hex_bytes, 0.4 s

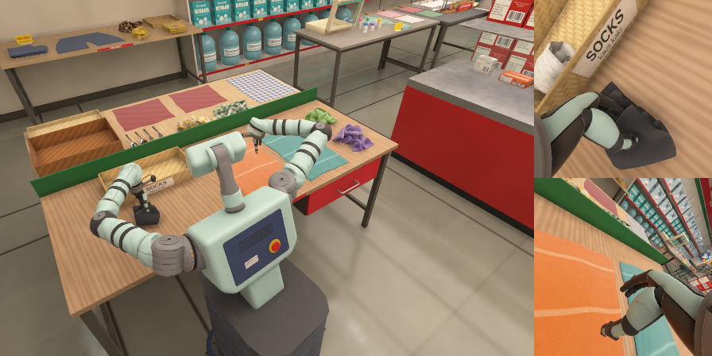R -46 912 1335, 0 100 0, 9 0 100, 59, tips 13 3 104, 18 75 106, 3 75 106. L -532 1028 1006, 33 78 -54, 41 -63 -66, 25, tips 13 -21 104, 18 -58 105, 3 -58 105. Base. Camera 1814, 0 64 77, 100 0 0

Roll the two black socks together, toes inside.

8008008008008008004288008008008008008008008008007FE7E07D7860806804BBF80082A8077FF7D67FC8007CB801800800800
